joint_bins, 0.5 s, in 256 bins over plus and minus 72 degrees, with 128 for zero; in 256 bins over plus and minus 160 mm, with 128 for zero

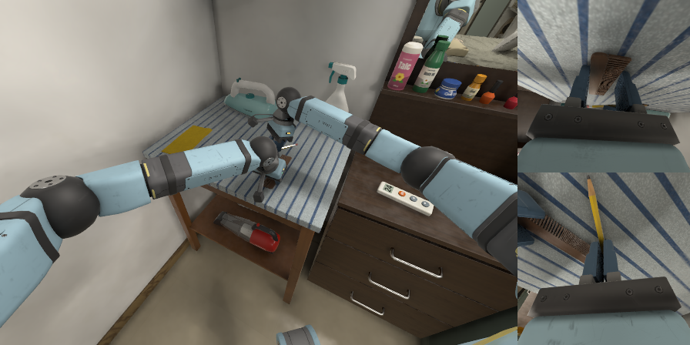R joints 59 31 -57 71 -109 90 -63, 718 -259 46, -2 19 -98, 100 9 0, 5. L joints 72 -6 -93 69 -122 60 -143, 611 -210 19, 31 -31 -90, 70 71 0, 39. Torso joints 252. Camera 145 -24 526, 68 -21 -70, -29 -96 0

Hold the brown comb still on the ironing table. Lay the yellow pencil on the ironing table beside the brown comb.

138 101 118 100 128 132 69 0 128 128 128 127 128 128 128 1 130
